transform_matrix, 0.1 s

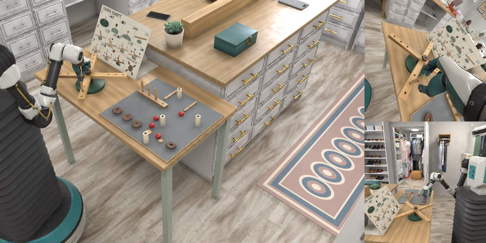R 409 -188 976, 0 0 -100, 86 51 0, 32, tips 15 24 125, 24 70 126, 6 70 125, -10 41 65, -22 39 59. Base. Camera -706 -1302 2088, 65 32 -69, 46 -89 2
matrix: -0.506 0.863 0.003 0.409 0.863 0.506 -0.004 -0.188 -0.005 0.000 -1.000 0.976; gripper: 0.032; thumb: 0.015 0.024 0.125; index: 0.024 0.070 0.126; middle: 0.006 0.070 0.125; ring: -0.010 0.041 0.065; little: -0.022 0.039 0.059
base: 0.000 0.000 0.000

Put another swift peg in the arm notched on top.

matrix: -0.422 0.906 0.000 0.430 0.906 0.422 -0.003 -0.228 -0.002 -0.001 -1.000 0.987; thumb: 0.015 0.023 0.125; little: -0.022 0.039 0.060
